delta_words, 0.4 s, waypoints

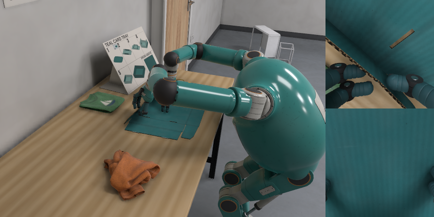R 57 731 1383, 0 100 0, -29 0 -96, 126, tips 0 -75 146, 12 74 147, -12 74 147. L -97 713 1256, -42 90 12, 35 28 -89, 18, tips 0 16 129, 12 -23 131, -12 -15 130. Base. Camera 1548, 2 48 87, 100 -3 0

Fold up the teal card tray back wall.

R down 10 away 1 tipaway 1 tipright 1 close 9t500506502i500495502m500495502 L left 1 down 3 tipaway 0 close 1t500500500i500503500m500499500 B500500500
